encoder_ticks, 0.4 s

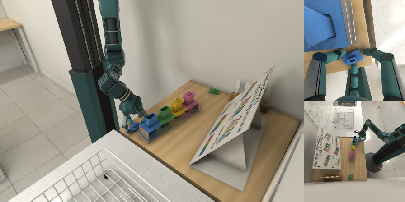R joints 69 8 94 41 -96 97, 279 -301 928, 3 -2 -100, -94 -34 -2, 52, tips 0 -35 152, 30 17 153, -30 17 152. Torso joints 838. Base. Camera 599 -906 1549, -28 76 -59, 95 32 -5
2828,2134,3118,2519,952,3157,52,0,-35,152,30,17,153,-30,17,152,838,0,0,2048

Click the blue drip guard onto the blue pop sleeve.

2828,2134,3119,2520,952,3157,30,0,-23,151,17,10,150,-17,10,150,838,0,0,2048
